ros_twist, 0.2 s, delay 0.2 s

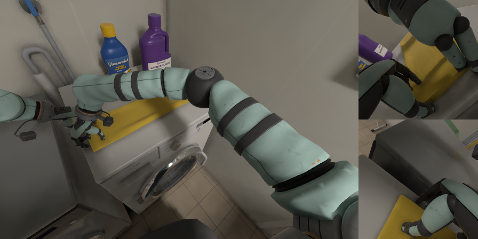R 503 137 867, 2 -15 -99, -16 97 -15, 27, tips 12 13 104, 12 67 105, 5 37 62. L 586 164 866, 5 -15 -99, -35 92 -16, 26, tips 12 -12 104, 13 -66 105, 5 -36 62. Base. Head -20 38. Camera 184 -28 1289, 59 -27 -76, -34 -94 7

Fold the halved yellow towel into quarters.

right_twist: {linear: {x: 0.008, y: -0.016, z: 0.003}, angular: {x: 0.09, y: 0.02, z: 0.01}}
right_gripper: {position: 0.017}
right_thumb: {thumb_x: -0.005, thumb_y: 0.008, thumb_z: 0.000}
right_index: {index_x: 0.001, index_y: -0.009, index_z: 0.000}
right_middle: {middle_x: 0.000, middle_y: 0.000, middle_z: 0.000}
left_twist: {linear: {x: 0.009, y: -0.014, z: 0.002}, angular: {x: 0.09, y: 0.05, z: 0.00}}
left_gripper: {position: 0.017}
left_thumb: {thumb_x: 0.000, thumb_y: -0.008, thumb_z: 0.000}
left_index: {index_x: 0.000, index_y: 0.008, index_z: 0.000}
left_middle: {middle_x: 0.000, middle_y: 0.000, middle_z: 0.000}
cmd_vel: {linear: {x: 0.000, y: 0.000}, angular: {z: 0.00}}
head: {pan: 0.00, tilt: 0.00}
